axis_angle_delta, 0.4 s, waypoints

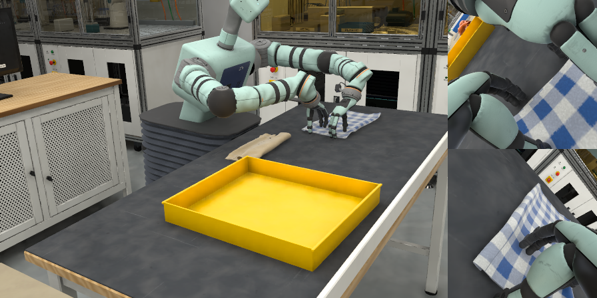R 544 -46 763, 1 4 -100, 14 99 4, 64, tips 12 1 105, 18 78 105, 3 78 105. L 631 -58 762, 0 0 -100, 14 99 0, 63, tips 13 -1 104, 18 -77 106, 3 -77 105. Base. Camera 1235 -1557 1289, -55 76 -34, 82 57 -5

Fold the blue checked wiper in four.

right position: 0.1 0.0 -0.2; rotation: 0.45 0.89 -0.09 0.1; gripper: 4.5; thumb: 0.1 0.5 0.0; index: 0.0 -0.6 0.0; middle: 0.0 -0.5 0.0
left position: 0.1 0.1 -0.2; rotation: -0.01 0.97 0.24 0.2; gripper: 4.3; thumb: 0.0 -0.7 0.0; index: 0.0 0.4 0.0; middle: 0.0 0.5 0.0
